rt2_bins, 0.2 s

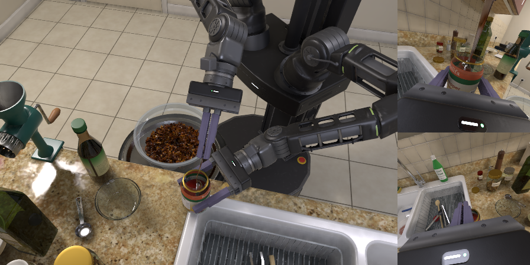R 583 346 246, 58 56 -59, 70 -71 2, 3. L 620 345 92, 98 -6 -21, -6 -100 0, 71. Camera 794 661 810, -32 -52 -79, -85 53 0

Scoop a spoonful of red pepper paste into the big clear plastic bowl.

0 127 130 116 125 126 128 255 128 128 128 128 128 128 113
